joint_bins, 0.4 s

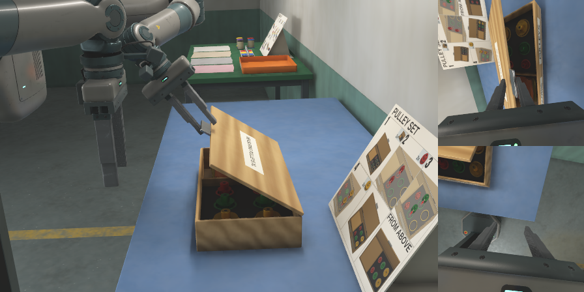R joints 127 79 -121 135 -82 89 -126, 396 -400 1058, 0 1 -100, 0 -100 -1, 77. L joints 93 11 -99 125 54 -97 25, 548 -28 1020, 60 0 -80, -80 0 -60, 29. Torso joints 752. Base. Camera 579 -1211 1379, 0 94 -33, 100 -1 -4

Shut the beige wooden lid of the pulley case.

128 128 128 128 128 128 128 153 117 120 109 137 103 118 149 58 128 128 128 128
